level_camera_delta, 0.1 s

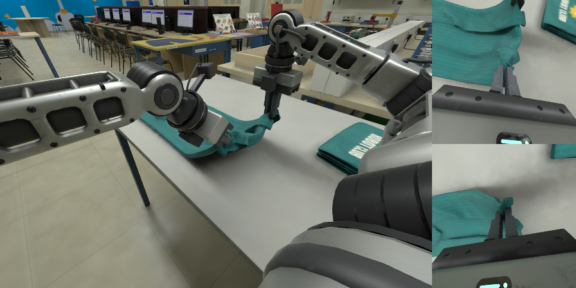R 157 245 477, 2 100 2, 70 0 -72, 8. L 18 243 344, 49 73 48, 70 0 -72, 6. Base. Head -43 37. Camera 1173, 0 60 80, 100 0 0

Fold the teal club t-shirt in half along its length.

R489480508501500499499 L489480509502500498499 B500500500
